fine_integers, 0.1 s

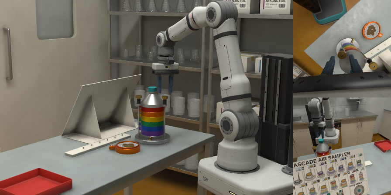R 74 -471 245, 1 0 -100, 98 -21 1, 40. Base. Camera 1144 1181 621, -50 -84 -20, -86 51 0
7395,-47099,24522,24346,19716,109,4016,0,0,0

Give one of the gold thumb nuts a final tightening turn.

7412,-47046,24107,24341,19719,111,3616,-5,-4,-2
